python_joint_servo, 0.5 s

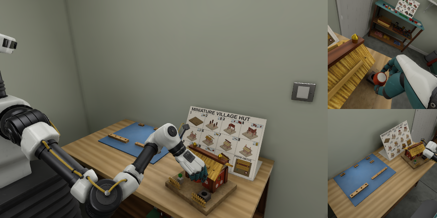R joints 9 55 103 17 -99 102, 424 -580 123, 24 0 -97, -8 -100 -1, 22, tips 16 21 124, 15 71 125, 6 45 63, -10 43 56, -22 42 51. Torso joints 322. Base. Camera -195 -898 665, 75 57 -33, 59 -81 -5
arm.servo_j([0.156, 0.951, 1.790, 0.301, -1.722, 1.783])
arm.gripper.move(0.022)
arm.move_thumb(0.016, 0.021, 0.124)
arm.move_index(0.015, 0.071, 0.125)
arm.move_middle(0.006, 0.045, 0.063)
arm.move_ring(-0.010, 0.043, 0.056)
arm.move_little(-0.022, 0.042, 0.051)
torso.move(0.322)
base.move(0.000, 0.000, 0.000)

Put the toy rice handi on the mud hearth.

arm.servo_j([0.251, 0.793, 1.561, 0.098, -1.644, 1.770])
arm.gripper.move(0.007)
arm.move_thumb(0.016, 0.029, 0.123)
arm.move_index(0.016, 0.063, 0.124)
arm.move_little(-0.021, 0.042, 0.050)
